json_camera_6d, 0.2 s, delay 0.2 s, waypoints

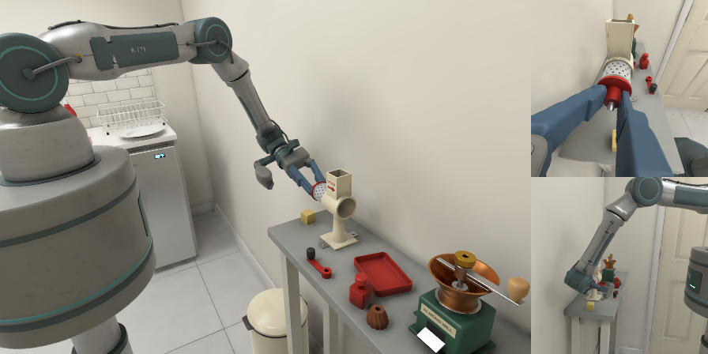R 137 38 929, 48 65 -58, -87 44 -23, 22. Camera 520, -8 -92 -39
{"arm": {"position": [0.137, 0.038, 0.929], "rotation": [-0.103, -0.618, -0.779, -0.869, 0.437, -0.232], "gripper": 0.022}}

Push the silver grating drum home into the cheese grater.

{"arm": {"position": [0.154, 0.051, 0.892], "rotation": [-0.087, -0.602, -0.794, -0.876, 0.425, -0.226], "gripper": 0.000}}
